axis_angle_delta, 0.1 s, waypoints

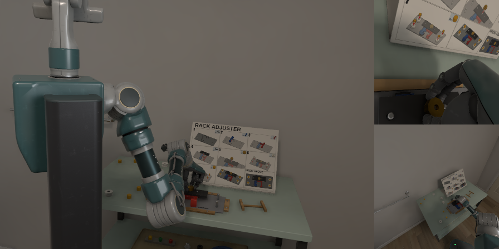R 246 -524 905, 1 1 -100, 29 -96 0, 20, tips 15 24 124, 25 57 125, 6 61 125, -10 42 56, -22 42 51. Base. Camera -828 109 1478, 85 -47 -23, -47 -88 7

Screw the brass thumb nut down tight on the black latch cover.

position: 0.0 0.0 0.1; rotation: -0.01 0.02 -1.00 27.0; gripper: 0.5; thumb: 0.2 2.0 -0.5; index: -0.3 -1.0 -0.4; middle: -0.1 -0.9 -0.4; ring: 0.1 -0.1 0.0; little: 0.1 -0.1 0.1
base: 0.0 0.0 0.0
